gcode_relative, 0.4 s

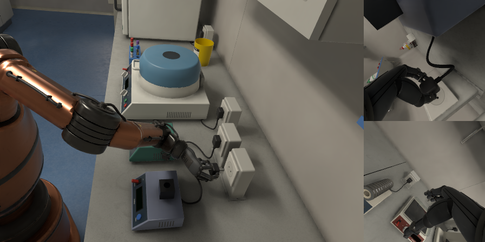R 498 100 354, 0 0 -100, 100 0 0, 81, tips 13 -10 103, 18 89 104, 3 90 105, -11 90 102. L 152 765 101, -6 94 -33, -100 -6 1, 30, tips 13 -18 104, 21 -60 105, 5 -60 105, -9 -36 47. Camera 643 514 730, -75 19 -64, 15 98 12

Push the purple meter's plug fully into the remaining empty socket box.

T2 G91 G1 X-0.5 Y8.1 Z0.0 A2.2 B-0.5 C-0.7 S15.3
